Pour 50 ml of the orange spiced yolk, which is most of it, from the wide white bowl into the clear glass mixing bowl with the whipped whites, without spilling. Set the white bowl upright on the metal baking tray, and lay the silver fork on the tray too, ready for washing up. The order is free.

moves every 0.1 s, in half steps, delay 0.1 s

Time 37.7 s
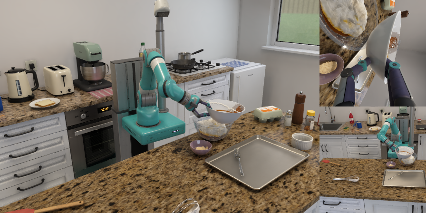C521 R554623550582554516553416510000t500490621i510504622m490504623e490569601

R595508456502508494500
R595510456501508496500
R593516457499506498500
R590524458499506498500
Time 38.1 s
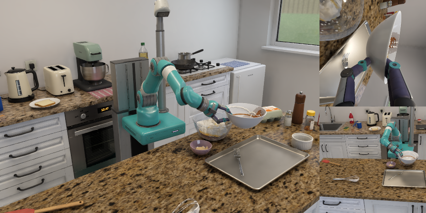C521 R577626539585551511550414506000t500490621i510504622m490504623e503582589

R583532460501506498500
R574544464
R561562471499504498500
R549576477
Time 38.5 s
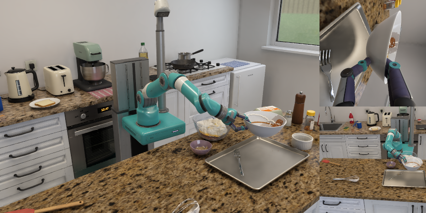C521 R594635531586551509551414504000t500490621i510504622m490504623e513600581

R529576488
R512568495
R504550499
R502534501
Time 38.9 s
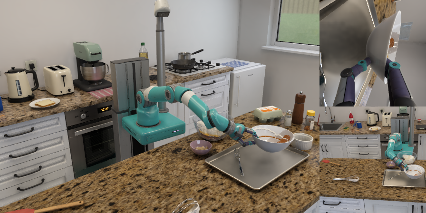C521 R599651528586551508551414504000t500490621i510504622m490504623e516610579

R500518500
R498508499
hold
R500500500i500482489
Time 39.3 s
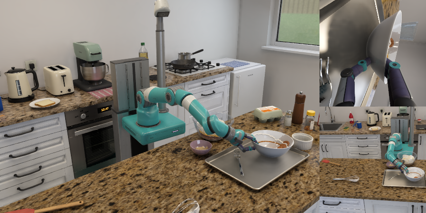C521 R599655528586551508550414504000t500490621i510504622m490504623e516611578

R500498500501500498500
hold
hold
hold
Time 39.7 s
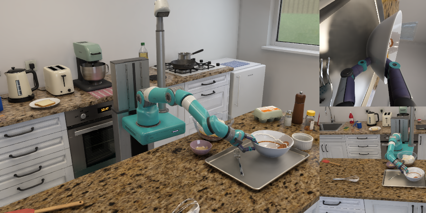C521 R599655528586550508550414504000t500490621i510504622m490504623e516611578

hold
Rt500518491i500483490m500483490
R500500500500500500500t500509497i500492496m500492496
Rt500499500i500501500m500501500
